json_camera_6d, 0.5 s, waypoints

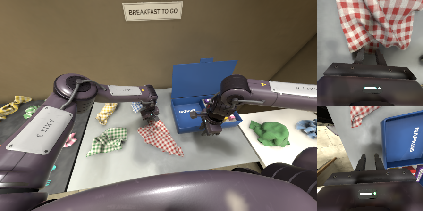R 226 130 543, 0 62 79, -5 -78 62, 26. L -55 105 751, 0 61 79, -90 34 -26, 33. Base. Head -8 52. Camera 670, 0 -61 -79
{"right": {"position": [0.226, 0.130, 0.543], "rotation": [-0.999, 0.037, -0.029, -0.047, -0.785, 0.618], "gripper": 0.026}, "left": {"position": [-0.055, 0.105, 0.751], "rotation": [0.430, 0.714, -0.553, -0.903, 0.340, -0.262], "gripper": 0.033}, "base": [0.000, 0.000, 0.000], "head": [-0.139, 0.906]}

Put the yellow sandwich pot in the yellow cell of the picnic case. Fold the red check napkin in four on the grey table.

{"right": {"position": [0.226, 0.129, 0.543], "rotation": [-0.999, 0.037, -0.030, -0.047, -0.784, 0.618], "gripper": 0.026}, "left": {"position": [-0.055, 0.107, 0.754], "rotation": [0.429, 0.714, -0.553, -0.903, 0.339, -0.263], "gripper": 0.030}, "base": [0.000, 0.000, 0.000], "head": [-0.139, 0.905]}
